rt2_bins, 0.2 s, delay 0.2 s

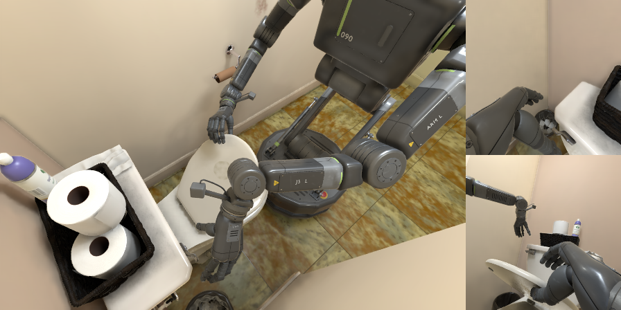R 411 -189 644, 50 68 -53, 69 5 73, 50, tips 16 12 125, 21 77 126, 4 77 125, -12 78 122, -28 80 109. L 723 78 755, 42 -32 -85, -52 -85 7, 96, tips 15 12 123, 21 -106 124, 4 -106 125, -13 -107 122, -28 -104 102. Camera 748 189 1350, -37 -37 -85, -74 68 3

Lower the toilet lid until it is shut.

0 111 130 95 109 119 127 175 128 129 128 128 128 128 128 128 128 128 128 128 128 128 128 128 128 128 128 128 128 0 128 128 128 128 128 128 128 128 128 128 128 128 128 128 128
